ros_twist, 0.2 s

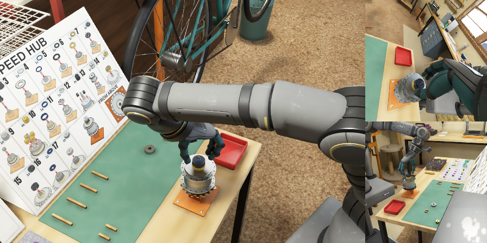R 375 139 132, 1 0 -100, -39 -92 0, 35, tips 13 16 105, 20 63 105, 5 63 106. Camera 14 538 722, 53 -51 -68, -69 -72 1

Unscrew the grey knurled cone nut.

twist: {linear: {x: 0.003, y: -0.002, z: -0.017}, angular: {x: 0.00, y: 0.00, z: 0.00}}
gripper: {position: 0.025}
thumb: {thumb_x: 0.000, thumb_y: 0.012, thumb_z: 0.000}
index: {index_x: 0.000, index_y: -0.013, index_z: 0.000}
middle: {middle_x: 0.000, middle_y: -0.020, middle_z: 0.000}
